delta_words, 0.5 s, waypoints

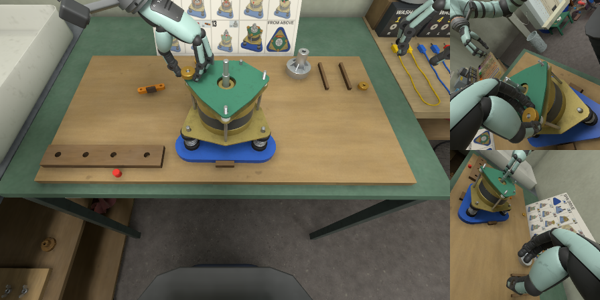R 302 215 294, 0 100 1, -81 -1 59, 33, tips 12 17 104, 20 62 105, 5 62 105. L -64 255 299, -1 100 1, -99 -1 10, 17, tips 14 -24 104, 21 -54 106, 5 -54 105. Base. Head 0 46. Camera 1240, 0 87 49, 100 0 0

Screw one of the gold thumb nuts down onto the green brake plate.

R right 0 tipaway 0 close 1t500500500i500500500 L down 1 tipnear 1 cw 29 tipright 1 open 4t500503500i500497500m500498501 B500500500
